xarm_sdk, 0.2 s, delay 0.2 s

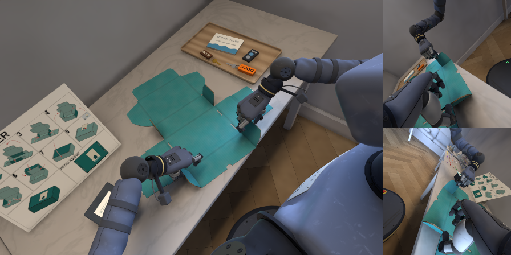R 396 -113 70, 1 13 -99, 0 99 13, 25, tips 16 21 105, 16 78 108, 6 43 75, -10 40 66, -22 39 60. L 395 147 70, 1 -13 -99, 0 99 -13, 25, tips 15 -21 105, 16 -77 107, 6 -44 74, -10 -40 66, -21 -39 59. Base. Camera 88 238 811, 50 -22 -84, -58 -81 -13
right.set_servo_cartesian([395.5, -113.4, 69.6, 172.3, 0.4, 179.9])
right.set_gripper_position(221)
right.move_thumb(15.5, 20.6, 105.0)
right.move_index(15.9, 77.7, 107.8)
right.move_middle(6.0, 43.4, 74.6)
right.move_ring(-9.8, 40.1, 66.2)
right.move_little(-21.7, 39.3, 59.9)
left.set_servo_cartesian([395.2, 147.3, 69.7, -172.4, 0.4, -179.9])
left.set_gripper_position(220)
left.move_thumb(15.2, -20.7, 104.9)
left.move_index(16.0, -77.4, 107.2)
left.move_middle(6.1, -43.7, 74.0)
left.move_ring(-9.8, -40.1, 65.9)
left.move_little(-21.3, -39.3, 59.3)
base.move(0.0, 0.0, 0.0)

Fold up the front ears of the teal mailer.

right.set_servo_cartesian([396.3, -62.3, 61.5, 164.4, 0.1, 180.0])
right.set_gripper_position(242)
right.move_thumb(15.2, 16.9, 105.8)
right.move_index(15.7, 77.8, 107.8)
right.move_middle(6.0, 43.4, 74.7)
right.move_ring(-9.8, 40.0, 66.7)
right.move_little(-21.5, 39.3, 60.0)
left.set_servo_cartesian([395.9, 96.0, 62.1, -164.3, -0.1, -180.1])
left.set_gripper_position(241)
left.move_thumb(15.3, -18.1, 105.0)
left.move_index(15.8, -77.5, 107.2)
left.move_middle(6.1, -43.8, 74.1)
left.move_ring(-9.8, -40.2, 65.9)
left.move_little(-21.1, -39.3, 59.4)
